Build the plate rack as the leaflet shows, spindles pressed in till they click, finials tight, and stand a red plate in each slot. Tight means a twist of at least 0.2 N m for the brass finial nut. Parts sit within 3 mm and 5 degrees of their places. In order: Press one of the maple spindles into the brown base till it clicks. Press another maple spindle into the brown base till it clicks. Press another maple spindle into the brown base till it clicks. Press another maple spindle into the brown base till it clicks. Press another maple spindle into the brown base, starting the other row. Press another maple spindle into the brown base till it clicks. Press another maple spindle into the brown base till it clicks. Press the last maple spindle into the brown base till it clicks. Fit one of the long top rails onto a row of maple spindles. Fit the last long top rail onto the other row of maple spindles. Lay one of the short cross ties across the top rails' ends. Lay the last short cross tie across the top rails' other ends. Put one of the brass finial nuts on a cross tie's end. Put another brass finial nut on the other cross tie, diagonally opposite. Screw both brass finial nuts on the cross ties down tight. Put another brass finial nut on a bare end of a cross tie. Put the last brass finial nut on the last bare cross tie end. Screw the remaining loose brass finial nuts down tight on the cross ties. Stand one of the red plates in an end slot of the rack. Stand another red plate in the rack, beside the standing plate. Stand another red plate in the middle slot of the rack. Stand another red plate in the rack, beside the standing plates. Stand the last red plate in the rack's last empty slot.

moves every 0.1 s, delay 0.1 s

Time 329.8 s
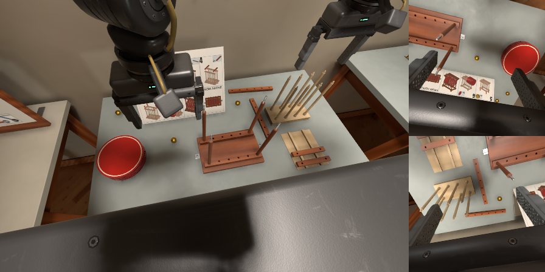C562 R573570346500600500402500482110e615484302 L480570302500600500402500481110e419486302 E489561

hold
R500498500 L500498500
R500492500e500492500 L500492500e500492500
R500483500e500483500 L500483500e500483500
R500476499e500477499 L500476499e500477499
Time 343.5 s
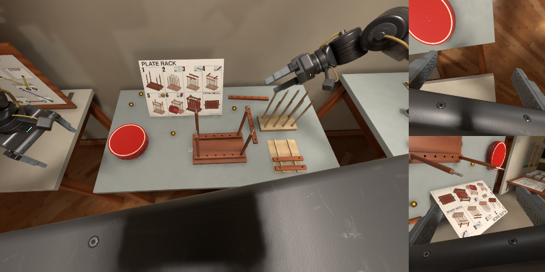C562 R554605362424564494443429458110e640555308 L389612306500600500467500406110e348524265 E489561

R467496510509486493500e472476534
R473494510509486492500e472470531
R479493511509487491500e472469527
R485493512509488490500e473465522
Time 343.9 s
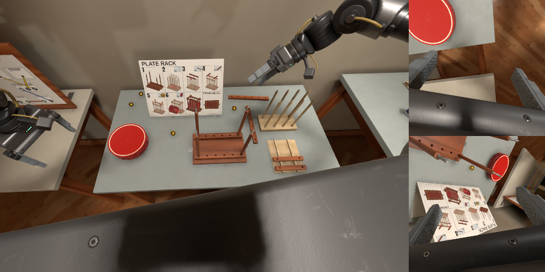C562 R541603366432573487448441439110e628546323 L389612306500600500467500406110e349524265 E489561

R493493512510490489500e475465516
R502493512510491487500e476464512
R511494511510492486500e480465507
R522497510509493484500e485466502
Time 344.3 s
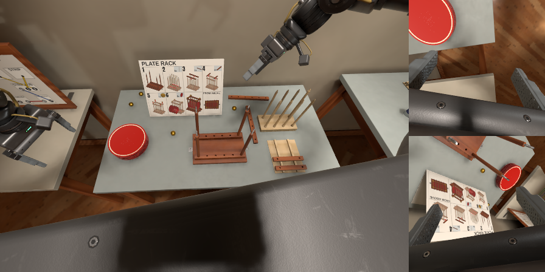C562 R539600371447584489450459424110e617531330 L389612306500600500467500406110e349524265 E489561

R533498509509494483500e489469498
R542499506508495482500e492473496
R549500503506495481500e497477493
R551500500504496482500e499482493
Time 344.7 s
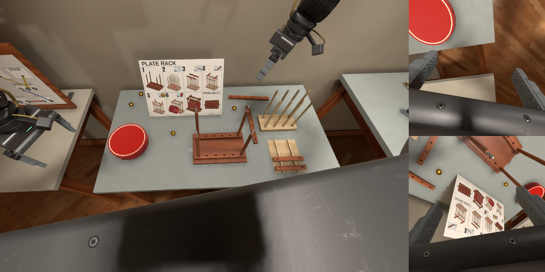C562 R554600375470595497449481416110e613519329 L389612306500600500467500406110e349524265 E489561

R549499497503496483500e501485493
R544498495502497485500e502488493
R538498495501497487500e502491494
R530498496501498490500e502493495
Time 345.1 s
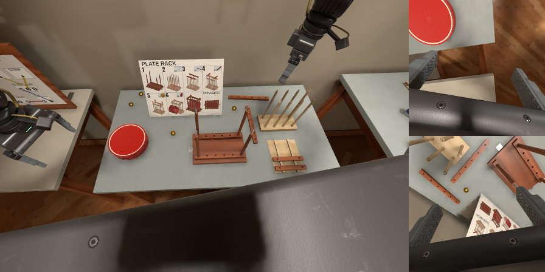C562 R573599374491600500451496413110e613512326 L389612306500600500467500406110e348524265 E489561

R520498497500499493500
R511499498
R504500499500500498500
hold
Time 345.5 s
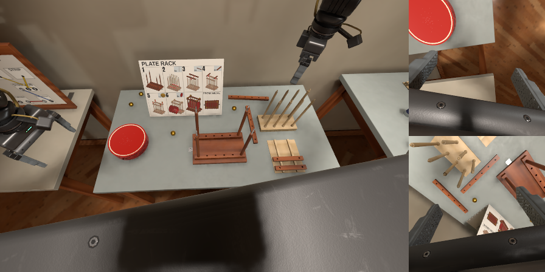C562 R580598373500600500452500412110e614510325 L389612306500600500467500406110e348524266 E489561

hold
hold
R500509499500500500460
R502519500500500500460e505516504
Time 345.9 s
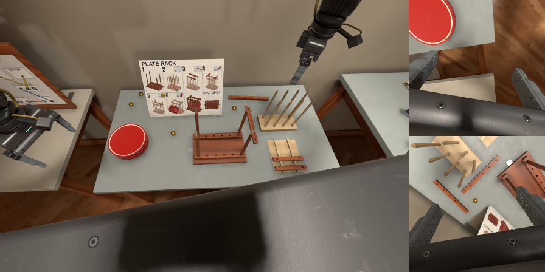C562 R580599373500600500452500412110e614510325 L389612306500600500467500406110e349524265 E489561

R504532501500500500460e506525507
R505540502500500501460e506529508
R505544501500500501460e506533508
R505543500500500500460e505532507
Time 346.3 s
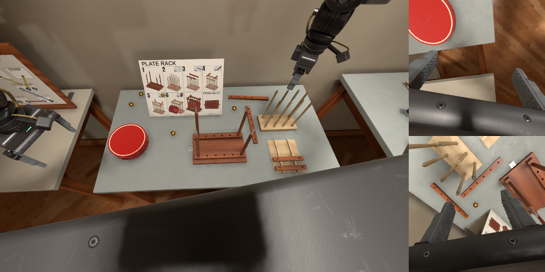C562 R581612373500600500452500412062e616519327 L389612306500600500467500406110e348524265 E489561

R503534500500500500472
R501522500
R500510500
R500503500
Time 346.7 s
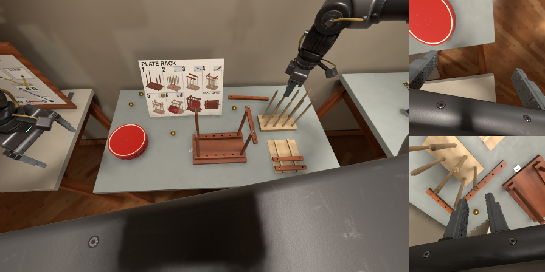C562 R582625373500600499452499412027e616529330 L389612306500600500467500406110e348524265 E489561

hold
hold
R500512501e501513502
R499525502e499522505
R500538503
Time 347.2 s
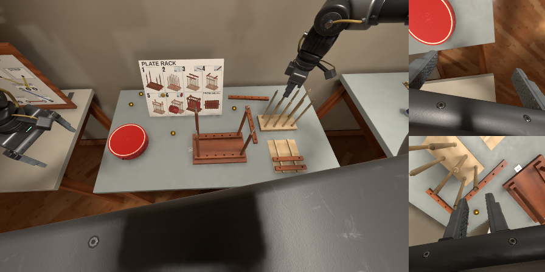C562 R582626374500600500452500412027e617531330 L389612306500600500467500406110e349524266 E489561

R499542503501500500500
R500537502
R499527500501500500474
R499514499
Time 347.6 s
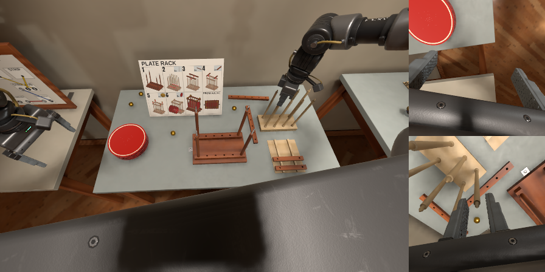C562 R582642374500600500452500412027e615541333 L389612306500600500467500406110e348524265 E489561

R500506499
R500501500
hold
hold
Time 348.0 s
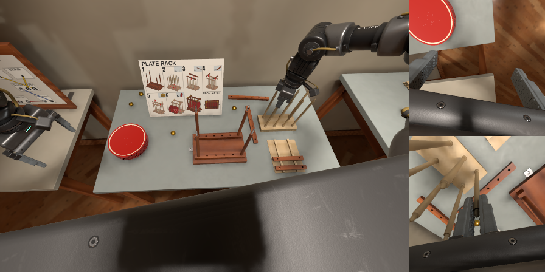C562 R582646375500600501452500412009e614544334 L389612306500600500467500406110e349524266 E489561

hold
hold
R500489500
R500477500
R498464500e503477496
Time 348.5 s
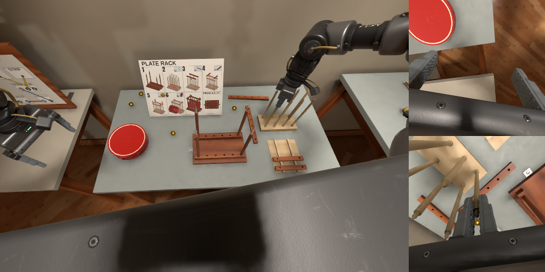C562 R582643374500600501452501412009e614543333 L389612306500600500467500406110e348524265 E489561

R493461499
R478469499
R461484498
R449494498
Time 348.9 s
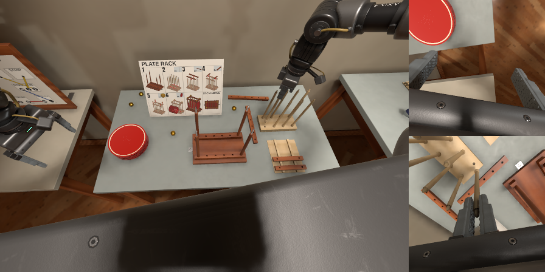C562 R576630374500600501452501412009e614535333 L389612307500600500467500406110e348524266 E489561

R444499498e463497520
R442500498
R442500497
R442500495
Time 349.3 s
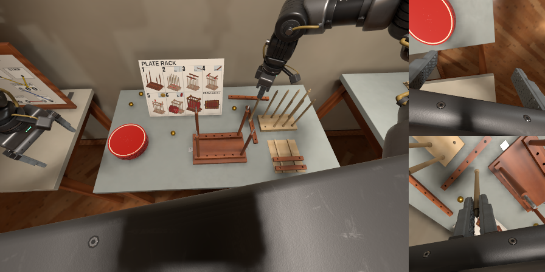C562 R554629373500600500452501412009e600533340 L389612306500600500467500406110e349524265 E489561

R443500493
R444500489e456500512
R445500484
R446499481
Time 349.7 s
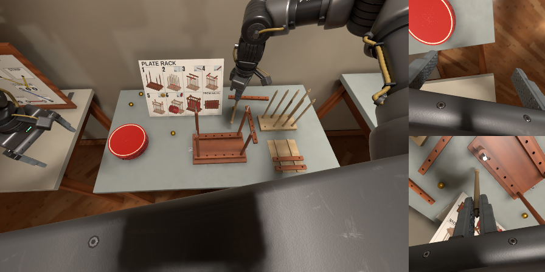C562 R530630370500600500452501412009e582535346 L389612306500600500467500406110e348524265 E489561

R446500479
R447500479
R451502481e455501501
R464506486e467503500
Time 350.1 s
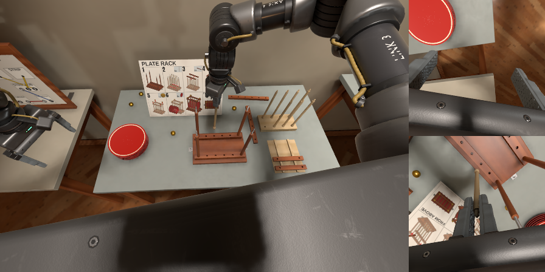C562 R508630362500600500452500412009e565536349 L389612306500600500467500406110e349524266 E489561

R479510492
R492508496
R499504499
hold
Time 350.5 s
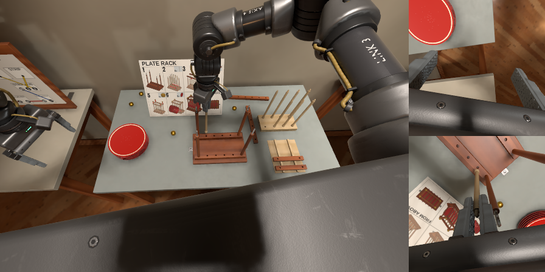C562 R501632358500600501452501412009e555538349 L389612306500600500467500406110e349524265 E489561

hold
hold
R500506498
R501512496
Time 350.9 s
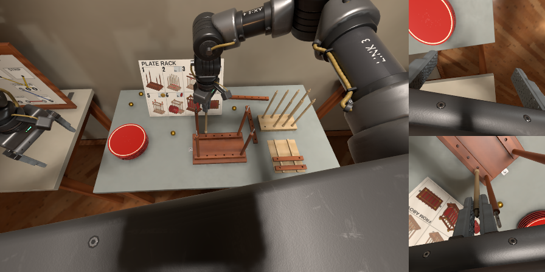C562 R500633358500600501452500412009e555538349 L389612306500600500467500406110e349524266 E489561

R501513497
R501508499
R500506500
R500507500
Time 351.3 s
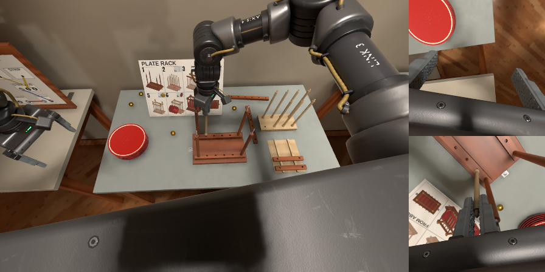C562 R500637357500600500452500412009e554541349 L389612306500600500467500406110e348524265 E489561

R500509499
R500512500
R500512500
R501511500
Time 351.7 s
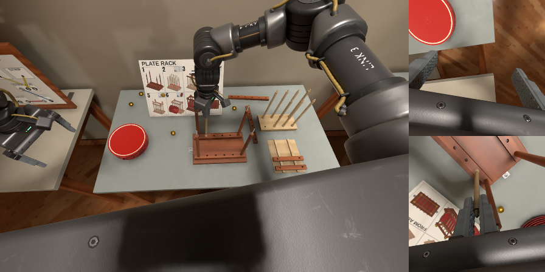C562 R501641358500600500452500412009e554544349 L389612306500600500467500406110e349524265 E489561

R501508500
R501507500
R501502500
R501496500
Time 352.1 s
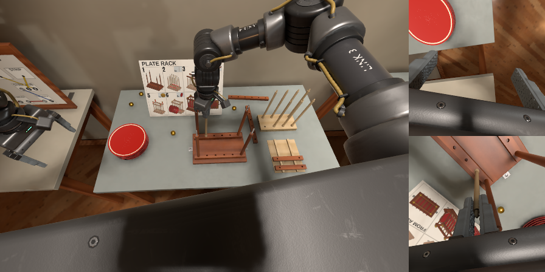C562 R500642358500600501452501412009e554545350 L389612307500600500467500406110e349524266 E489561

R500495500
hold
hold
hold
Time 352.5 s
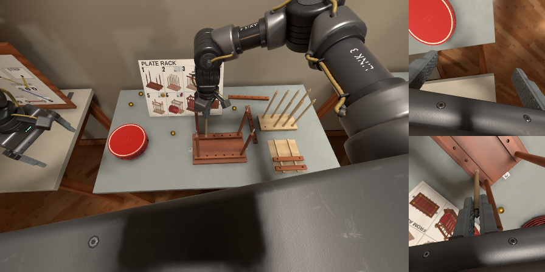C562 R501642357500600500452500412009e554545349 L389612306500600500467500406110e348524265 E489561

hold
R500495500500500500517
hold
hold
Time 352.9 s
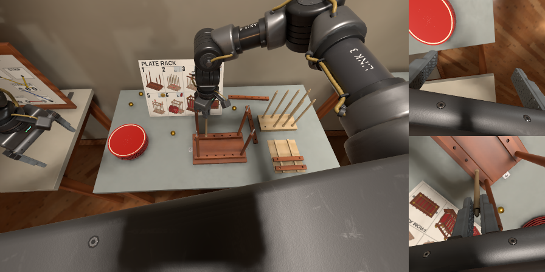C562 R500641357500600501452500412018e554545349 L389612306500600500467500406110e348524265 E489561

hold
R500495499
R501484500
R502470501
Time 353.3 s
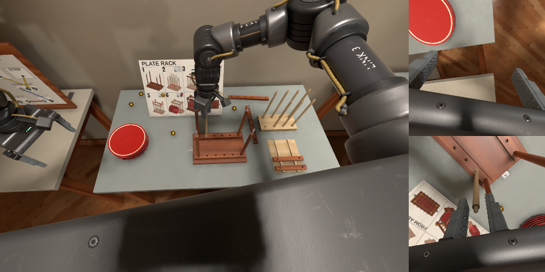C562 R500639357500600500452500412026e555544349 L389612306500600500467500406110e349524265 E489561

R505458502e506467497
R515460505e515469497
R530474511499500499500e529481498
R544491517e538492498
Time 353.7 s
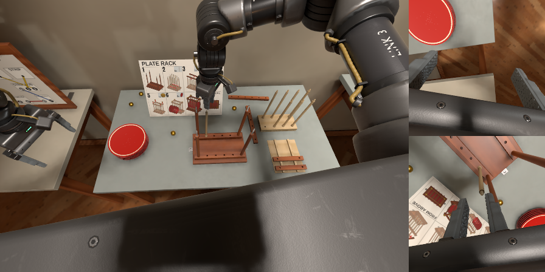C562 R505624359500600501452501412026e559533349 L389612307500600500467500406110e349524266 E489561

R551502521
R554505522500499500500
R553505521
R554505520
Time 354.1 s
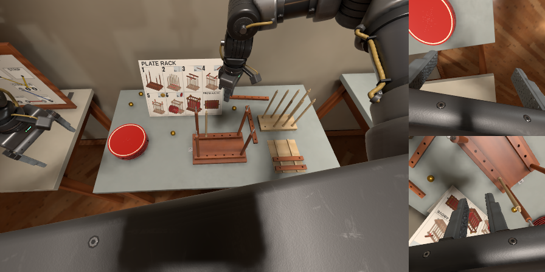C562 R525624367500600500453500412026e574531347 L389612306500600500467500406110e348524265 E489561

R553505521e538501491
R553506521e532501491
R554506522e531501490
R554506522e529504490
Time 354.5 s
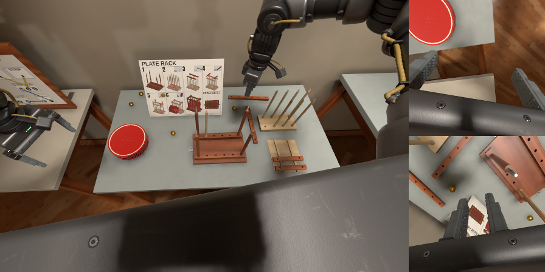C562 R547626376500600500453500412026e590532344 L389612306500600500467500406110e349524266 E489561

R553505521e524503491
R553505520500499500500e520503492
R552505520e516503493
R545504518
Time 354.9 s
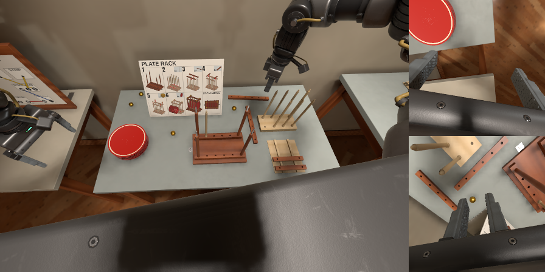C562 R569629385500600499454499411026e600534340 L389612306500600500467500406110e348524265 E489561

R534503514
R520502509
R508501503
hold
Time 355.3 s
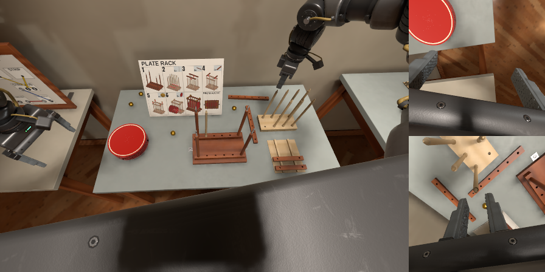C562 R581630390500600499454499411026e604535339 L389612306500600500467500406110e348524265 E489561

hold
hold
R501509500
R501520500e500518502
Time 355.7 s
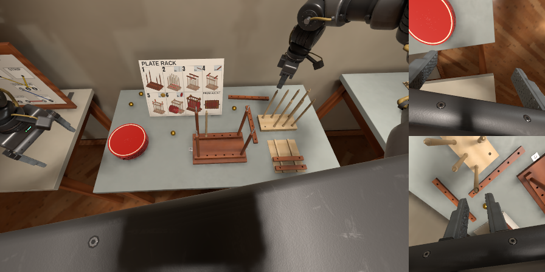C562 R581630390500600500454500411026e604535339 L389612306500600500467500406110e349524265 E489561

R501530500
R501533500
R500528500501500500500
R500520500501500500474
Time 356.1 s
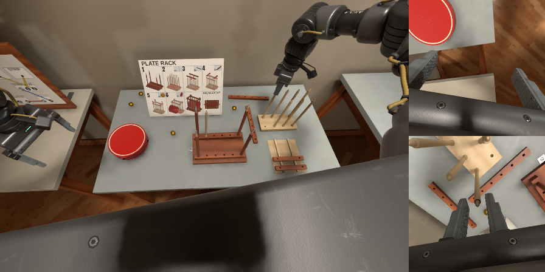C562 R581642390500600499454500411026e603543340 L389612306500600500467500406110e348524265 E489561

R500510500
R500505500
hold
hold
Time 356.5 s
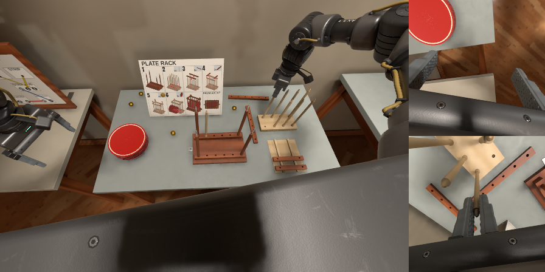C562 R581646390500600500454500411009e603546340 L389612306500600500467500406110e349524265 E489561

R500501500
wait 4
R500490500
R500478500
R499466499
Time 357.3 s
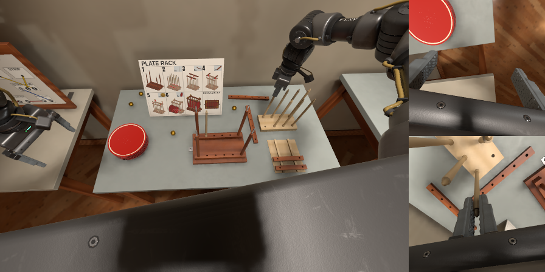C562 R581643390500600500454500411009e603546340 L389612306500600500467500406110e348524265 E489561

R495461497
R482469491
R468481486
R457493481e488491505
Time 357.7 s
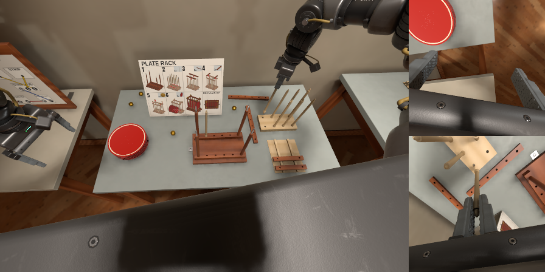C562 R577630388500600501454501411009e605538339 L389612307500600500467500406110e348524266 E489561

R452498479
R449501477
R449501477
R449500477
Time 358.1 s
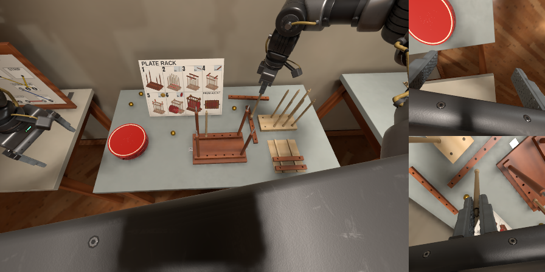C562 R557629379500600501454501411009e600536341 L389612306500600500467500406110e349524265 E489561

R449500477
R449500477e467501511
R449500477e465498510
R449500477
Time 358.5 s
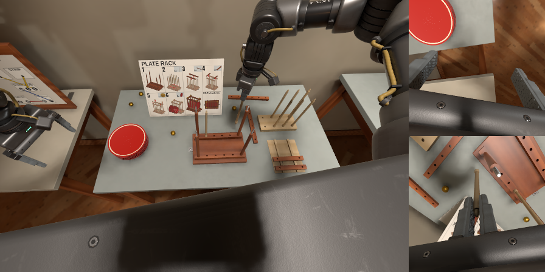C562 R536630369500600501454501411009e588538345 L389612306500600500467500406110e348524265 E489561

R450501477e459496507
R453502478e458495506
R460505481e462498504
R473511488
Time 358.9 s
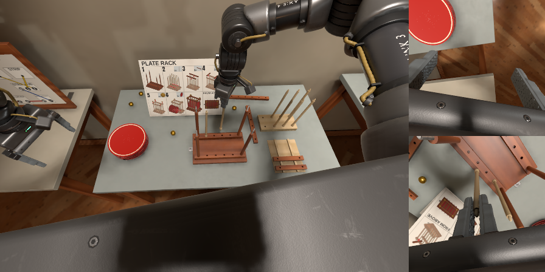C562 R517630361500600501454501411009e572536348 L389612306500600500467500406110e349525265 E489561

R487516494
R497511499
R501505500
hold
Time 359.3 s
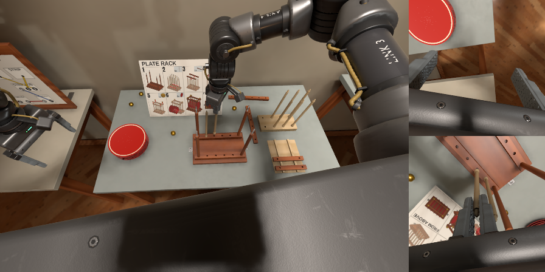C562 R511635358500600500454500411009e565539349 L389612306500600500467500406110e349524265 E489561

hold
hold
hold
R500502499
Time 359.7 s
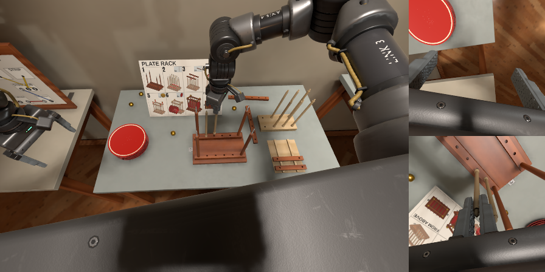C562 R511635358500600500454500411009e565539349 L389612306500600500467500406110e349524266 E489561

R500505499
R500509499
R500511500
R500513500
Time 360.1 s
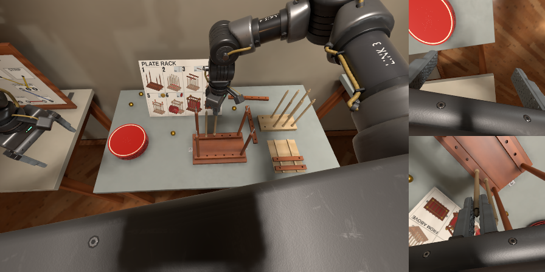C562 R511638358500600500454500411009e564541349 L389612306500600500467500406110e348524266 E489561

R500513500
R500512499
R500510499
R500509500
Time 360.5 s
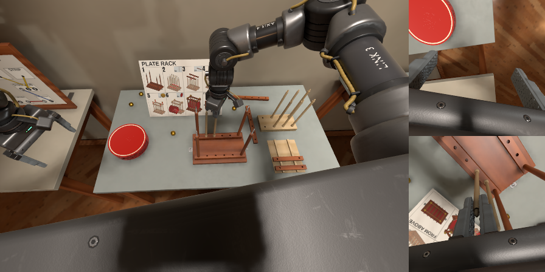C562 R511642358500600501454500411009e564544350 L389612306500600500467500406110e349524266 E489561

R500508500
R500502500
R500497500
R500496500
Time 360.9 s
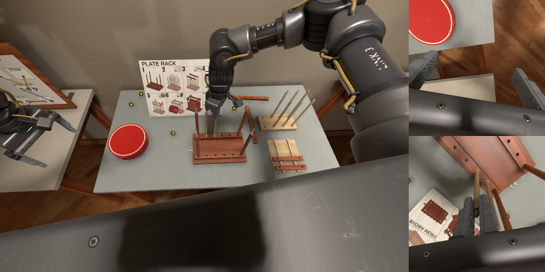C562 R511642358500600501454501411009e564544350 L389612306500600500467500406110e349524266 E489561

hold
hold
hold
hold
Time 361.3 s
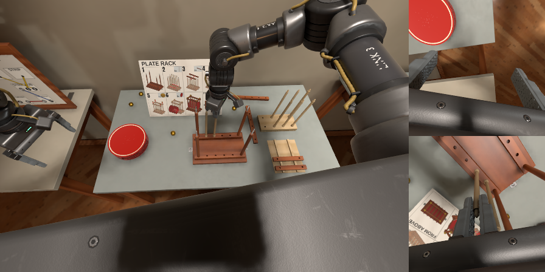C562 R511642358500600500454500411009e564544349 L389612306500600500467500406110e348524265 E489561

R500496500500500499517
hold
hold
R500498498
